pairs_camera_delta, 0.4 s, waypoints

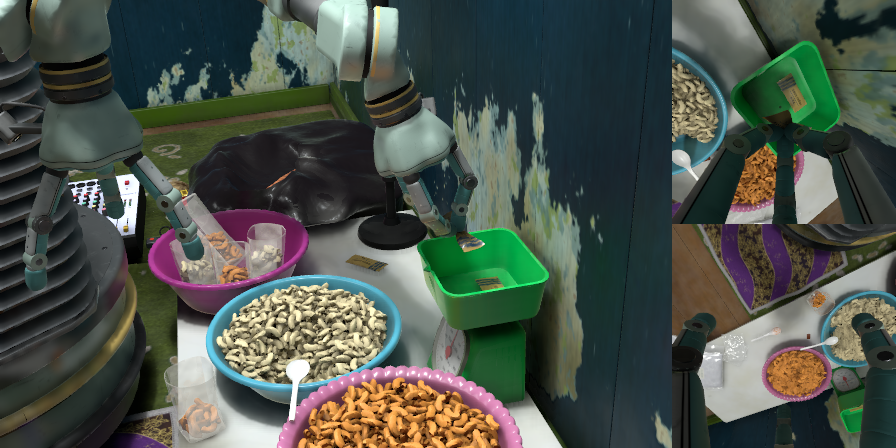R -213 17 770, 8 89 46, 71 -37 60, 142, tips 0 -82 147, 71 41 147, -71 41 147. L 133 1 947, 42 82 38, 89 -45 -2, 0, tips 0 9 146, 6 -5 148, -4 -1 145. Camera 777, -8 -89 -46

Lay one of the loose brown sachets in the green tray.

R: position x=+0 y=+0 z=+0 rotation rx=+0.0 ry=+0.0 rz=-0.1 | L: position x=+15 y=+27 z=+13 rotation rx=+0.0 ry=+0.1 rz=-0.2 thumb thumb_x=+0 thumb_y=-8 thumb_z=-4 index index_x=-12 index_y=+8 index_z=-8 middle middle_x=+8 middle_y=+3 middle_z=-5
